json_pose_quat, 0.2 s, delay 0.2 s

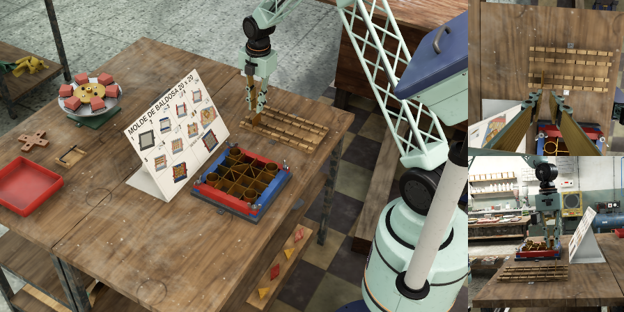R 749 -272 139, 0 1 -100, -100 6 0, 20. Base. Camera -54 1171 1403, 39 -62 -68, -85 -53 0
{"arm": {"position": [0.749, -0.272, 0.139], "rotation": [0.004, -0.685, 0.728, 0.002], "gripper": 0.020}, "base": [0.000, 0.000, 0.000]}

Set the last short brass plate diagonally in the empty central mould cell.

{"arm": {"position": [0.763, -0.306, 0.108], "rotation": [0.002, -0.709, 0.705, -0.001]}}
